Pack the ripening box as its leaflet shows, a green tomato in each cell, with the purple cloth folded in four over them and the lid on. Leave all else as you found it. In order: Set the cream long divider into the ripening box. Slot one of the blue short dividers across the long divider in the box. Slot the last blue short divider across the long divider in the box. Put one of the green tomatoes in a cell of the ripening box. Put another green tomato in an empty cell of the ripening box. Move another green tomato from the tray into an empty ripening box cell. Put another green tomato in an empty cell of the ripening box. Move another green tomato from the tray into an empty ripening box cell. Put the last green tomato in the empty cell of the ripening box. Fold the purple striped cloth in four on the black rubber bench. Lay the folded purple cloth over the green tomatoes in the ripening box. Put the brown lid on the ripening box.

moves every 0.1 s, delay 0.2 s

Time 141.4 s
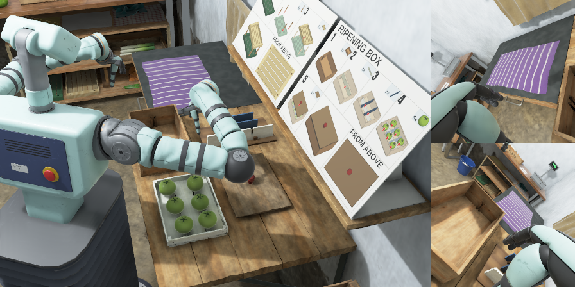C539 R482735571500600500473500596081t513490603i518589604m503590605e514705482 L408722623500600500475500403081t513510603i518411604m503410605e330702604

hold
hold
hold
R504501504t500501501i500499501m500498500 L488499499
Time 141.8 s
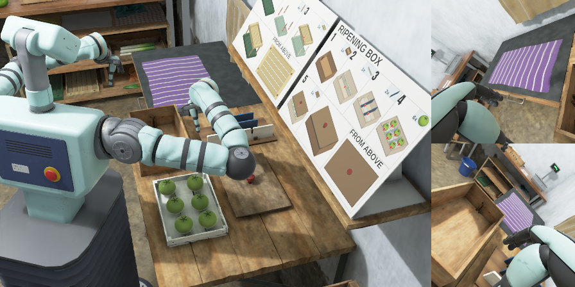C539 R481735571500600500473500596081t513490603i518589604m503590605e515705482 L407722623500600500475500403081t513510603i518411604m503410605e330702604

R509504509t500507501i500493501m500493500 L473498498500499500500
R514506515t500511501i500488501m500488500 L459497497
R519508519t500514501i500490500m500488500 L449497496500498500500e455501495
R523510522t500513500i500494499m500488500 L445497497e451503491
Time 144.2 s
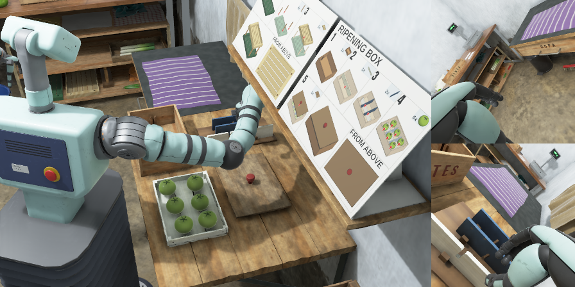C539 R524760603500600500472500596024t512521604i518558606m503557605e509723513 L316720618500600500485500401081t513510603i518411604m503410605e256704556

L499498498
R500497498
hold
hold
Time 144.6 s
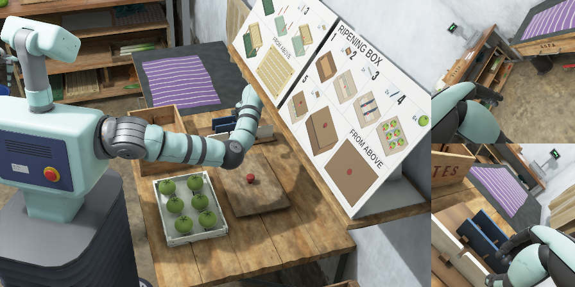C539 R524760603500600500472501596024t512521604i518558606m504557605e510723513 L316719618500600500485500401081t513510603i518411604m503410605e256704556

hold
R499508501
R499517502501501501500
R500523502
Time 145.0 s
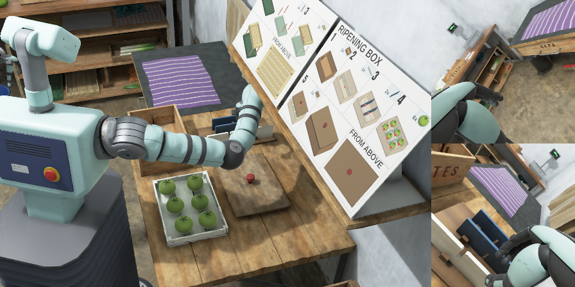C539 R524761603500600500472501596024t512521604i518558606m504557605e509724513 L316719618500600500485500401081t513510603i518411604m503410605e256704556

R500524502500501500500
R499520502
R499513502
R500506500
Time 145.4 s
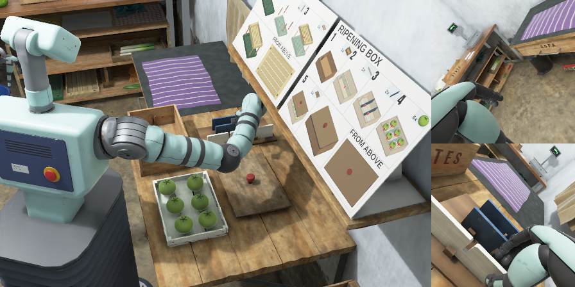C539 R524771605499600500473500596024t512521604i518558606m504557605e507729515 L316719618500600500485500401081t513510603i518411604m503410605e256704556

hold
R499499499
hold
hold
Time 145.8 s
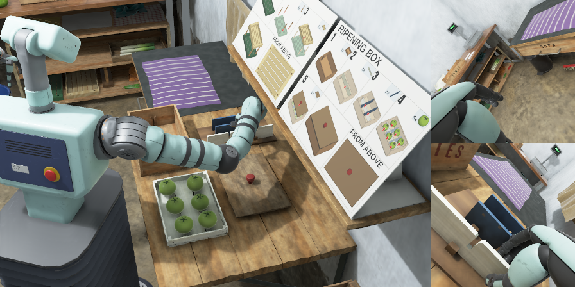C539 R524773605500600500473500596024t512521604i518558606m504557605e506729515 L316719618500600500485500401081t513510603i518411604m503410605e256704556

hold
R500498499t500506501i501496501m500496501
Rt502513498i501491498m500492497
Rt502514497m500492497
Rt502515495i500492497m500492496
Rt502512496i499492497m500493497
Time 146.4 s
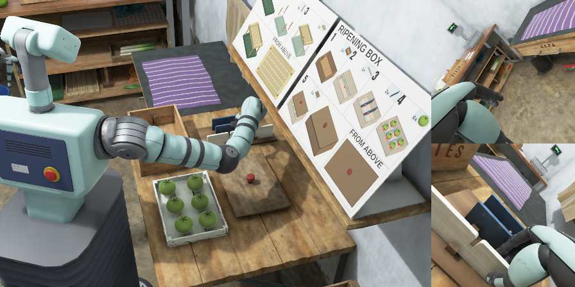C539 R524773605500600500473500596011t513528604i519552605m504552604e506729515 L316719618500600500485500401081t513510603i518411604m503410605e256704556

Rt501512496i499492497m500493497
Rt501513495i499492497m501493496
hold
Ri499492497
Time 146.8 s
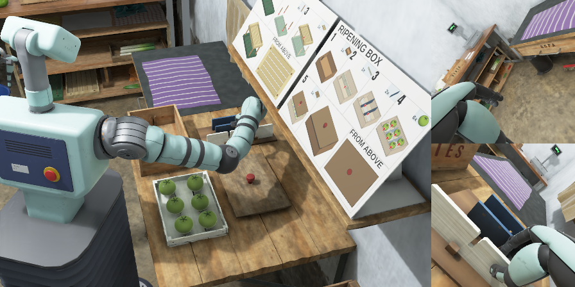C539 R524774605500600500473500596002t514534603i518548603m503548602e506729515 L316719618500600500485500401081t513510603i518411604m503410605e256704556

hold
Rt501514494
hold
R499496499
R499486499501500500500
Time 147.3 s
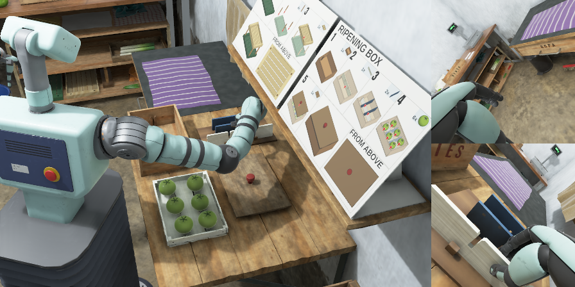C539 R524774605500600500473500596001t514534603i518548603m504548602e506729515 L316719618500600500485500401081t513510603i518411604m503410605e256704556

R498473499502500500500
R492462496509500502500
R485454492517500505500
R480452489521500506500
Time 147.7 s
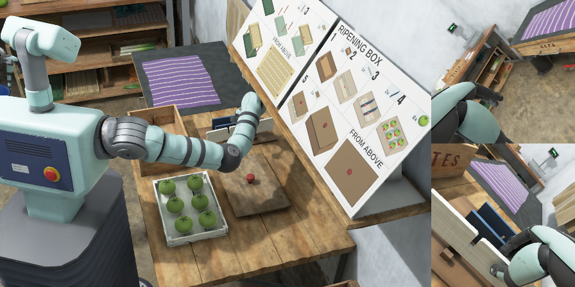C539 R522763605499600506473494596001t514534603i518548604m504547601e508727511 L316720618500600500485500401081t513510603i518411604m503410605e256704556

R476455489521497506500e497511470
R467466491515490505500
R459479494507483503500
R457490497501478500500
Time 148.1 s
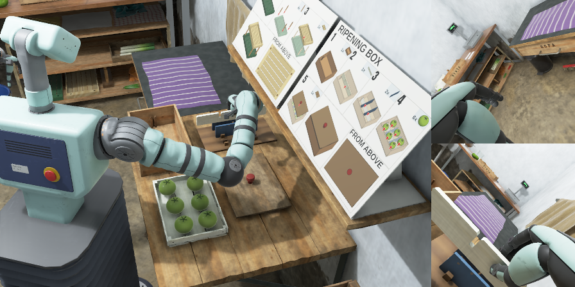C539 R511745601490594533469466589001t514534603i518548604m504547601e508729499 L316719618500600500485500401081t513510603i518411604m503410605e256704556

R457496498497476498500
R458498497495476496500
R460499497495475496500
R462499497496475496500
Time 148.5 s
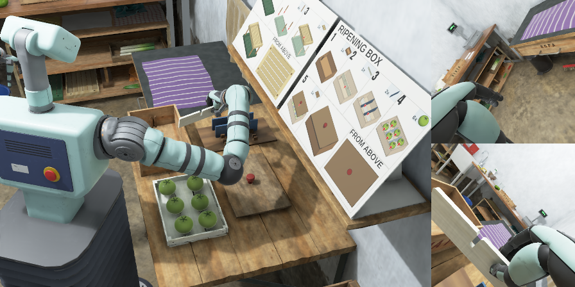C539 R492743600483595525440469574001t514534603i518548604m504547601e509728504 L316720618500600500485500401081t513510603i518411604m503410605e256704556

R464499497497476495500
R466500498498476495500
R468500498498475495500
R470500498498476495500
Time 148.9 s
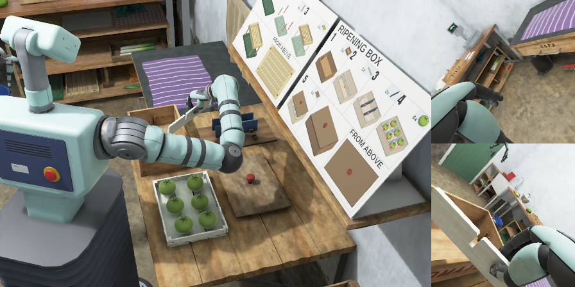C539 R476743599483597514415478548001t514534603i518548604m504547601e508725515 L316719618500600500485500401081t513510603i518411604m503410605e256704556

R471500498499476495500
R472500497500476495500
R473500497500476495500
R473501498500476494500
